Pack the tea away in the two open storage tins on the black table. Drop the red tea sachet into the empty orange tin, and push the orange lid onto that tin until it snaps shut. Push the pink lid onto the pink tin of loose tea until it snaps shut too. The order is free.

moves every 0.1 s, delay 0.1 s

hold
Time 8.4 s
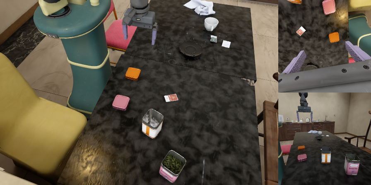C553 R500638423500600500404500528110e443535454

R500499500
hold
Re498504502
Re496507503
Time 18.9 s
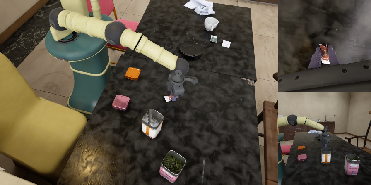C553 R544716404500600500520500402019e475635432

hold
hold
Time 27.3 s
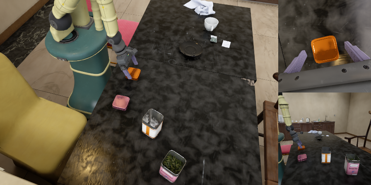C553 R491710445539591489472500404105e452579458

R500513501
R499508501
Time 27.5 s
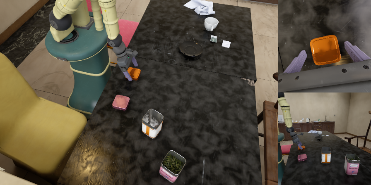C553 R492713446539591489473500404105e456582457

hold
hold
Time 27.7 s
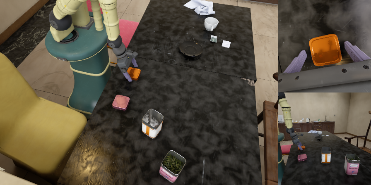C553 R492715446539591489473500404105e457584457

hold
R500500499500500500460
hold
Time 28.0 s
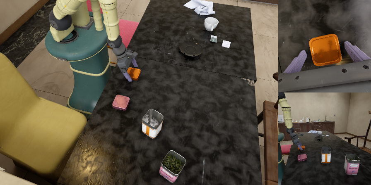C553 R492715446539591489473500404105e457584457

hold
hold
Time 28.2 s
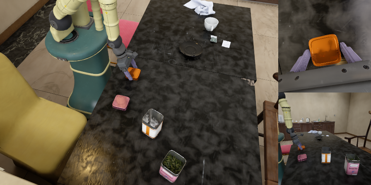C553 R492715446539591489473500404081e457584456

R500494499
R501484497500501500500
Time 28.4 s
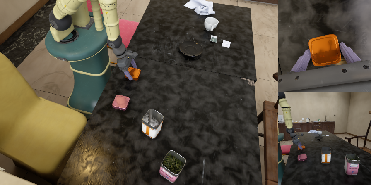C553 R492715446539591489473500404081e457584456

R502473492499502500500
R504464485498503499500
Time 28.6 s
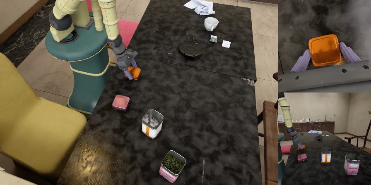C553 R492712445539591489472500404081e455581457

R507461477498504499500
R509462469498505499500
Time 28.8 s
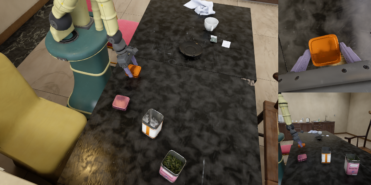C553 R493704442539591486470499405081e448576459

R510465464498505499500
R511469460498505499500
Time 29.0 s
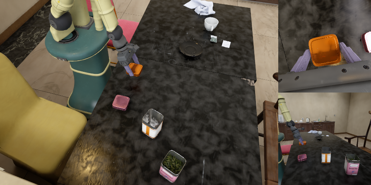C553 R494696435539590484466497406081e442571459

R512473457497505499500
R512477454497505499500
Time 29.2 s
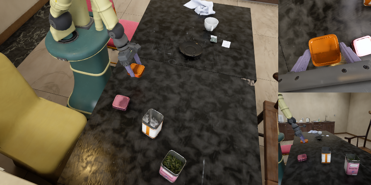C553 R497688427539590481463496407081e437569457

R513481453497505499500
R513484452497505499500
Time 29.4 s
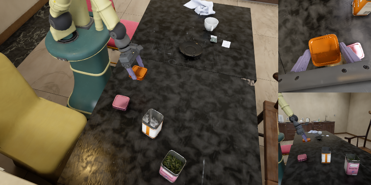C553 R499683417539589477459495409081e435569455

R513487452497505499500
R513489451497505499500
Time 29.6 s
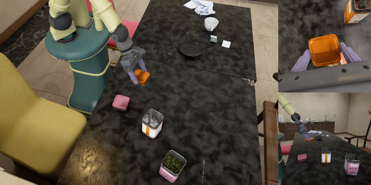C553 R502680406538589474456493411081e435571451

R513492450497505499500
R513494450497505499500
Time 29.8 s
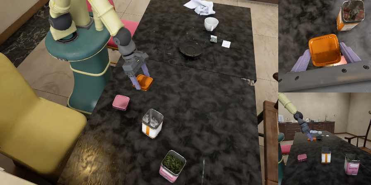C553 R505677395538588471453492412081e436573447

R513497451497505499500
R513500451497505499500
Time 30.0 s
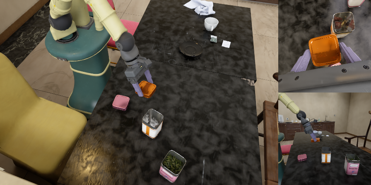C553 R508676384537587468449490414081e438577442

R512504454498505499500
R510507460498504499500
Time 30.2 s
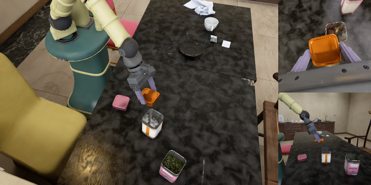C553 R511676373536586465446489417081e441582437

R508509469498502499500
R506510480499501499500
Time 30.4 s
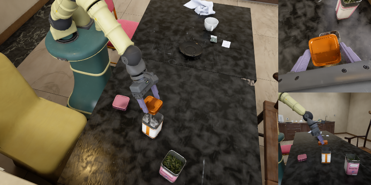C553 R513678364536586463443488418081e443587432

R503508489
R501503496
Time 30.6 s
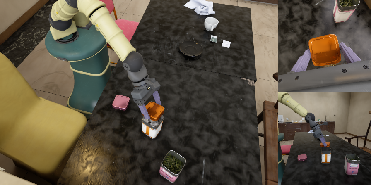C553 R515680359536585462443488419081e445591429

hold
hold
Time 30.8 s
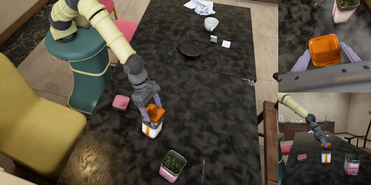C553 R515681358536585462442488419081e445592428

hold
R500501500
R500503500
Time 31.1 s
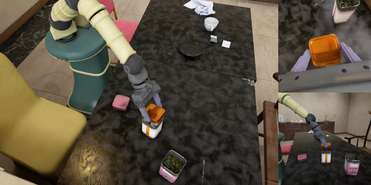C553 R515681358536585462442488419081e445592428

R500505500
R499505500
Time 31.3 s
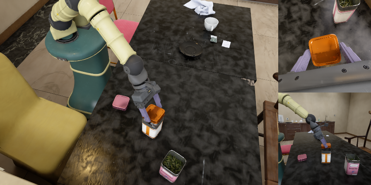C553 R515682358536585462442488419081e445593428

R499504500
R499504500
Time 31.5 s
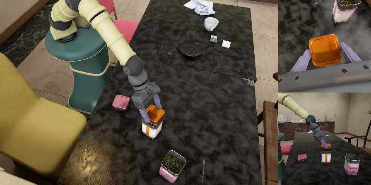C553 R515683358536585462442488419081e445593427

R500505501
R500505501
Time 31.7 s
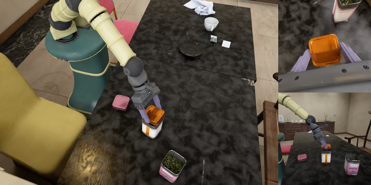C553 R515684358536585462442488419081e445594427

R500504499
R500502498
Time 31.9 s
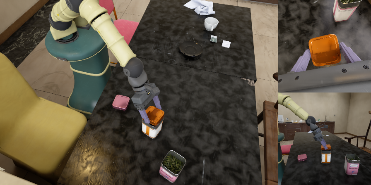C553 R515685358536585462442488419081e446594427

R501501497
R501500496
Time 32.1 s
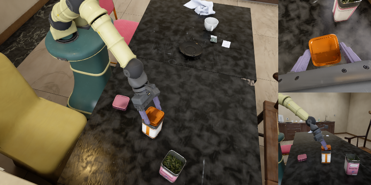C553 R515685357536585462443488419081e446595427

R501500496502500500500
R500502498506500501500
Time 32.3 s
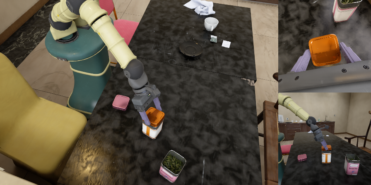C553 R515686357536585462443488419081e446595426

R499504499509500502500
R500505499510500502500
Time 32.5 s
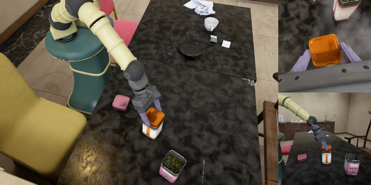C553 R515686356535588467443492419081e445597424

R500505500508500501500
R500505500505500500500
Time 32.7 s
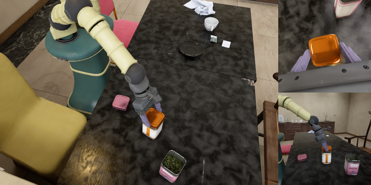C553 R515687356534590474443497418081e444600421

R500505500502500500500
R500506500
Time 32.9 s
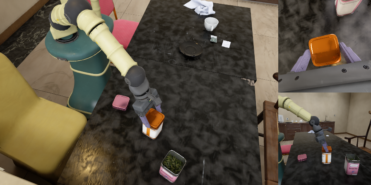C553 R515689356534591476443500418081e444602419

R501505500
R500505500
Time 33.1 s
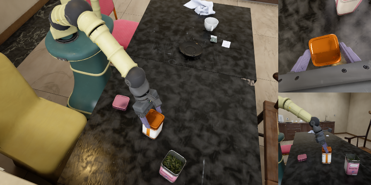C553 R515690356533591476443500418081e444603418

R500508500
R500510500
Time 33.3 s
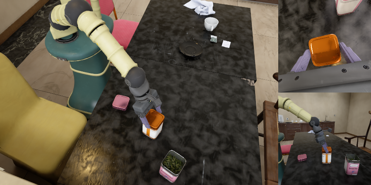C553 R515690356534591476443500418081e444603418

R500512500
R500514500
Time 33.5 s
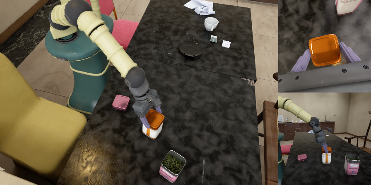C553 R515690356534591476443500418081e444603418

R500517500
R501501499
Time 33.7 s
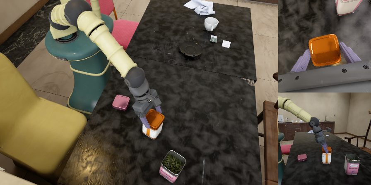C553 R515690356534591475443500418081e444603418

R500501499
hold
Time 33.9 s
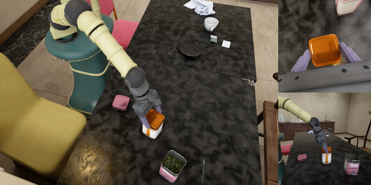C553 R516690356534591476443500418081e444603418

hold
hold
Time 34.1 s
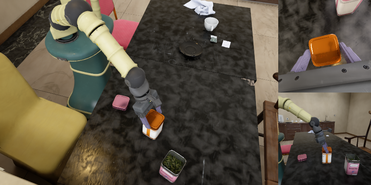C553 R515690356534591476443500418081e444603418

hold
hold
hold
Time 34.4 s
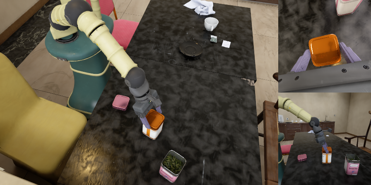C553 R515690356534591476443500418081e444603418

R499502501501500501525
hold
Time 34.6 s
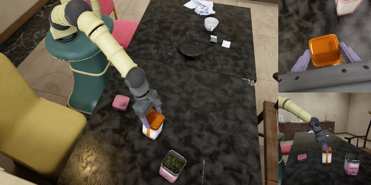C553 R515690356534591476443500418081e444603418

R500500501
hold
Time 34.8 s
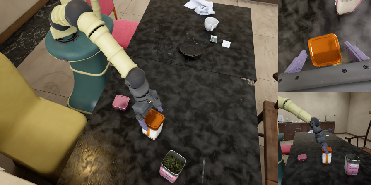C553 R515691356534591477443500418106e444603418

hold
hold
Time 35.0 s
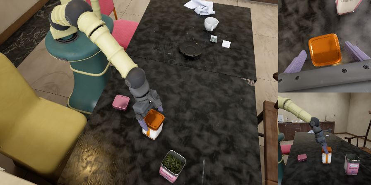C553 R515691356533591477443500418106e444603418

R496489503500500499500
R491479508499499497500
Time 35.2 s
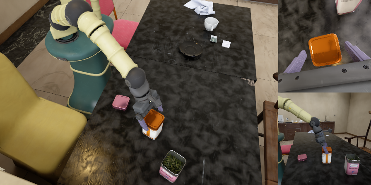C553 R515690356533591477443500418106e444603418

R481474517497496494500
R472476525495494491500
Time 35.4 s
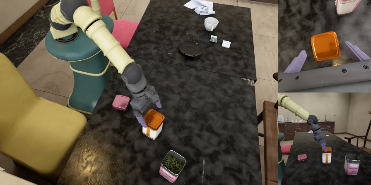C553 R513685359537590476444501417106e441599420

R466484532495493490500
R463493536495493489500
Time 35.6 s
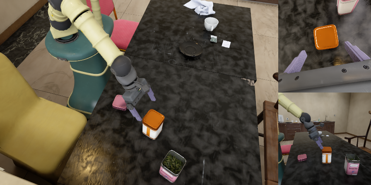C553 R506680365544586474448501415106e432589422

R463502536495492489500
R463508535495492489500
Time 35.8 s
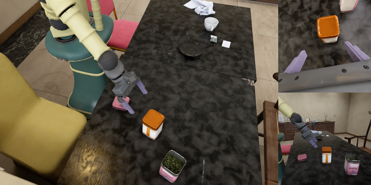C553 R497679373553581473453502412106e421583423

R465515535496492489500
R467521533496492489500
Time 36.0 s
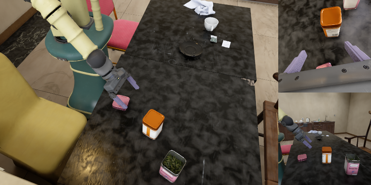C553 R489682380560575474458501409106e409581422

R470529530495493488500
R475535526495493488500
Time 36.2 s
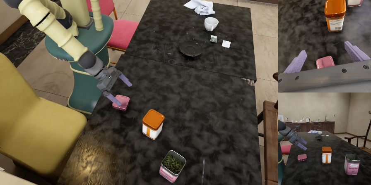C553 R482687387568569475464501407106e397584417

R482537519496493490500
R488536513497494492500
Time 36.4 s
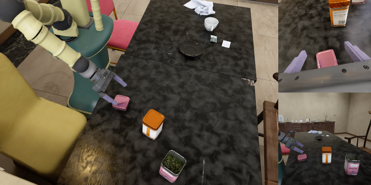C553 R477695393575562476469501405106e389593410

R493530509498497495500
R497521505499499498500
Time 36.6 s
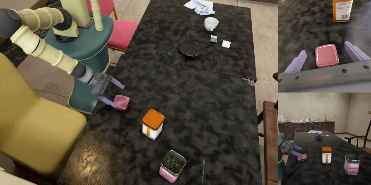C553 R475703395579557477472500404106e383604403

R499511502
hold
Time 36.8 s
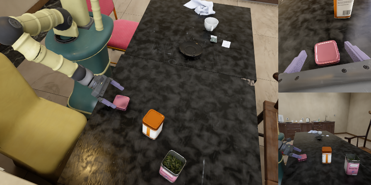C553 R474706396579556478473500404106e383609400

hold
hold
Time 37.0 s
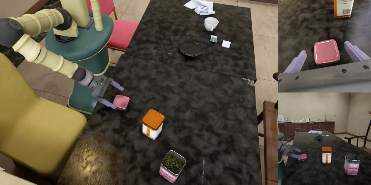C553 R474707396579556477473500404106e383610400

R500508500
R499515501
R499516501
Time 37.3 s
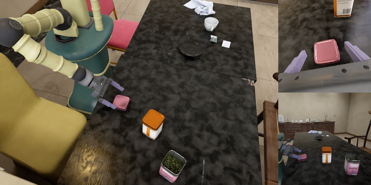C553 R474708396579557477473500404106e383611399

R499514500
R500508500
